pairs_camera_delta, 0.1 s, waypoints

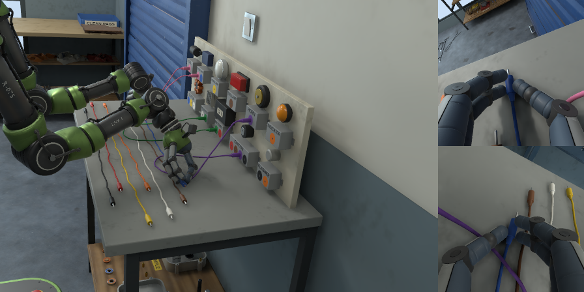R -96 85 1205, 19 85 -49, -69 -24 -69, 9, tips 0 -13 144, 12 13 147, -12 13 147. L -321 -170 1746, -43 19 88, 85 41 33, 6, tips 0 11 145, 12 -13 147, -12 -13 147. Base. Camera 580, 9 -91 -39

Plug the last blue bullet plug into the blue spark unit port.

R: position x=-2 y=+7 z=+1 rotation rx=-0.9 ry=-1.1 rz=+2.3 grip=-4 thumb thumb_x=+0 thumb_y=+1 thumb_z=+1 index index_x=+0 index_y=-5 index_z=+0 middle middle_x=+0 middle_y=-4 middle_z=+0 | L: position x=-3 y=+7 z=+2 rotation rx=-1.5 ry=-1.3 rz=+1.8 grip=-5 thumb thumb_x=+0 thumb_y=-2 thumb_z=+1 index index_x=+0 index_y=+4 index_z=+0 middle middle_x=+0 middle_y=+5 middle_z=+0 | base forward=+0 left=+0 turn_left=+0.0
